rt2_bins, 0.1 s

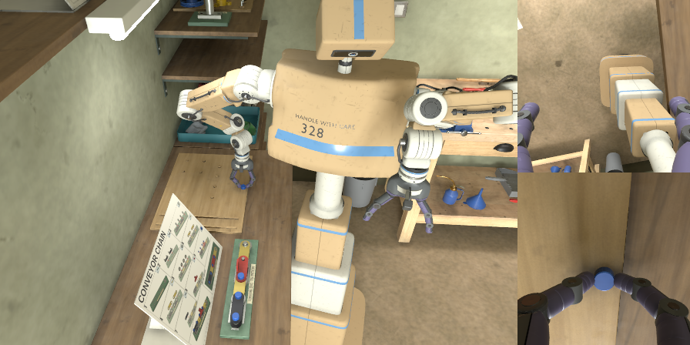R -128 -372 29, 0 0 -100, -21 98 0, 17, tips 0 -17 146, 0 17 146. L 356 200 444, 0 0 -100, 0 -100 0, 126, tips 0 75 146, 0 -74 147. Base. Camera 1121 74 1160, -75 -23 -63, -28 96 0

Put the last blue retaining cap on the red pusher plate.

0 128 128 136 128 128 128 250 128 128 128 128 128 128 128 128 128 128 128 128 0 128 128 128 128 128 128 128 128 128
